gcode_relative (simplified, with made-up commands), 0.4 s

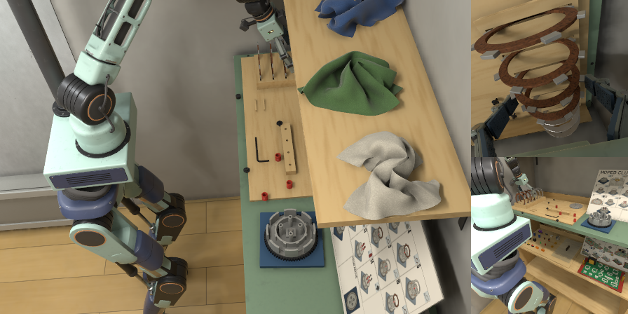R 588 336 939, 43 -3 -90, 4 100 -1, 126. Base. Camera 412 -1011 2109, -2 63 -77, 99 -8 -9

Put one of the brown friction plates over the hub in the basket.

G91 G1 X2.0 Y0.4 Z-4.8
